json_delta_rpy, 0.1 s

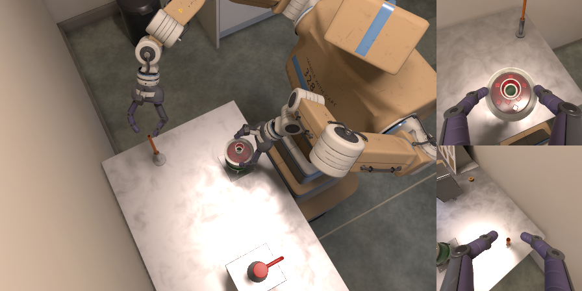R 614 -153 1036, 41 49 -77, 77 -64 0, 39, tips 0 -28 146, 0 28 147. L 376 -3 915, 55 -19 -82, -34 -94 0, 79, tips 0 51 146, 0 -44 146. Base. Camera 637 338 2038, -17 -32 -93, -88 47 0

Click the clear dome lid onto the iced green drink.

{"right": {"position": {"x": 0.4, "y": 0.0, "z": -0.2}}, "left": {"position": {"x": 0.5, "y": 0.5, "z": 4.1}, "grip": 0.51}}
